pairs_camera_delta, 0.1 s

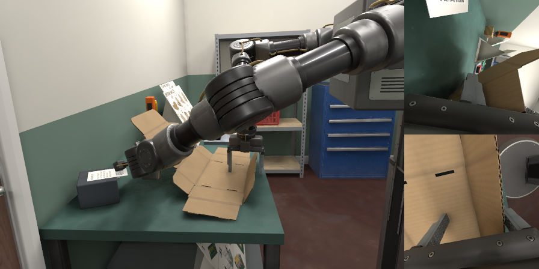R 153 123 1023, 2 97 25, 98 3 -20, 96. L -140 77 917, 3 6 100, 3 -100 6, 0. Base. Camera 396, -4 -97 -24

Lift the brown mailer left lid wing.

R: position x=+5 y=+11 z=+2 rotation rx=-0.4 ry=+0.2 rz=-1.4 grip=-1 | L: position x=+0 y=-1 z=+0 rotation rx=-0.2 ry=+0.0 rz=+0.0 | base forward=+0 left=+0 turn_left=+0.0
